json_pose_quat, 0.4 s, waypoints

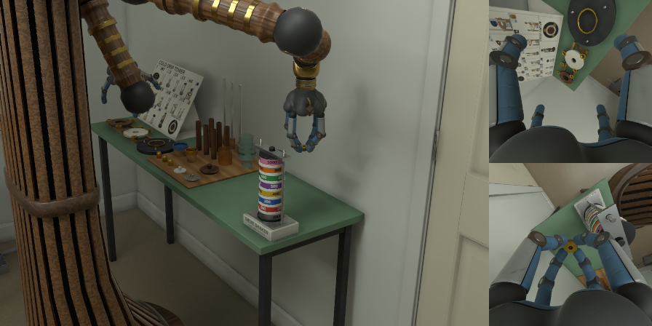R 565 -331 277, 1 0 -100, -23 97 0, 24, tips 0 -21 179, 22 0 179, 0 22 179, -22 0 178. L 395 581 246, 39 42 -82, -23 -82 -53, 195, tips 0 110 179, 110 0 179, 0 -110 179, -110 0 179. Base. Camera -574 -1757 951, 50 78 -37, 84 -54 0
{"right": {"position": [0.565, -0.331, 0.277], "rotation": [0.007, -0.118, 0.993, -0.001], "gripper": 0.024, "thumb": [0.000, -0.021, 0.179], "index": [0.022, 0.000, 0.179], "middle": [0.000, 0.022, 0.179], "ring": [-0.022, 0.000, 0.178]}, "left": {"position": [0.395, 0.581, 0.246], "rotation": [0.253, -0.939, 0.166, -0.162], "gripper": 0.195, "thumb": [0.000, 0.110, 0.179], "index": [0.110, 0.000, 0.179], "middle": [0.000, -0.110, 0.179], "ring": [-0.110, 0.000, 0.179]}, "base": [0.000, 0.000, 0.000]}

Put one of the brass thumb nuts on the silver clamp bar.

{"right": {"position": [0.486, -0.346, 0.340], "rotation": [0.000, -0.245, 0.970, 0.000], "gripper": 0.009, "thumb": [0.000, -0.010, 0.173], "index": [0.007, 0.000, 0.171], "middle": [0.000, 0.007, 0.171], "ring": [-0.008, -0.001, 0.172]}}
